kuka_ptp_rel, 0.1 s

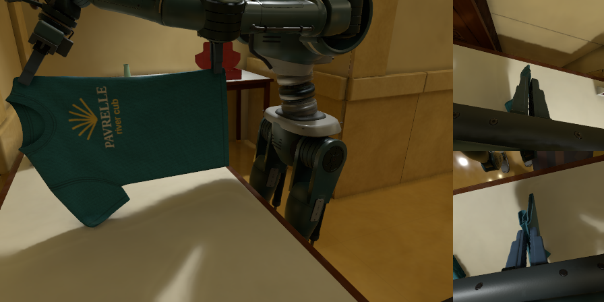R joints 109 0 -90 103 108 -87 102, 303 84 352, 1 -1 -100, 0 100 -1, 8. L joints 89 7 -73 45 56 -73 -142, 728 86 357, 57 0 -82, 0 -100 0, 4. Torso joints 497. Base. Camera 623 878 465, -37 -85 -37, -92 40 -1

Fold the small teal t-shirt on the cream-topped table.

R: PTP_REL {A1 0.33, A2 0.78, A3 0.69, A4 0.38, A5 0.61, A6 -0.86, A7 -1.23}
R: GRIP(7.9)
L: PTP_REL {A1 0.70, A2 -0.29, A3 0.11, A4 -0.89, A5 -0.01, A6 -0.84, A7 0.30}
L: GRIP(0.0)
